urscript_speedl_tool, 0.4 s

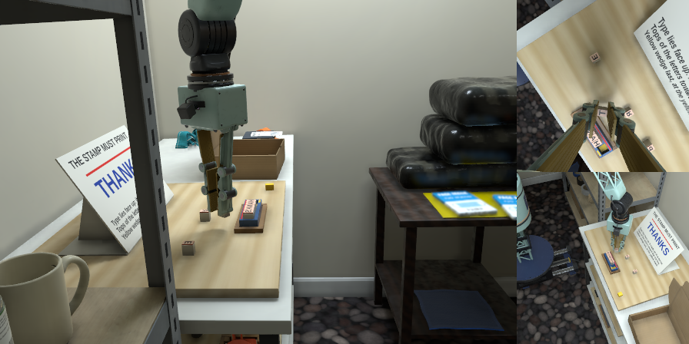R -97 316 882, 0 100 0, -72 0 69, 21. Base. Camera 400, -1 28 96, 100 5 0

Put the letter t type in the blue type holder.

speedl(in_tool([-0.025, 0.004, -0.024, 0.00, 0.00, 0.71]), a=5)
rq_move(255)
set_base([0.000, 0.000, 0.000])
